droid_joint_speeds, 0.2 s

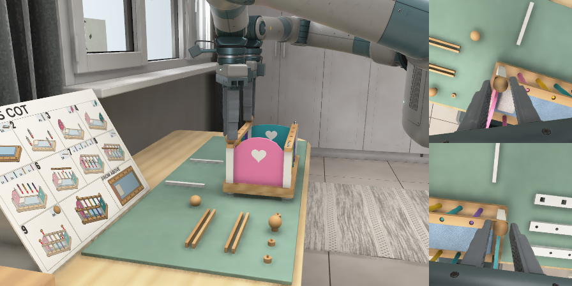R joints 101 42 -95 115 -82 89 -106, 541 -189 161, 0 0 -100, -3 -100 0, 33. L joints 110 26 -106 110 105 -78 106, 540 81 166, 0 1 -100, 43 -90 0, 33. Torso joints 580. Base. Camera 343 985 374, 25 -94 -24, -97 -25 0

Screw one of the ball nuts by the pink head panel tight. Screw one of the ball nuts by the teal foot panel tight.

[-0.10, 0.01, 0.11, -0.01, -0.03, 0.08, -2.09, 0.74, 0.15, -0.05, -0.24, 0.00, 0.09, 0.21, 2.03, 0.74, 0.000, 0.000, 0.000, 0.00]
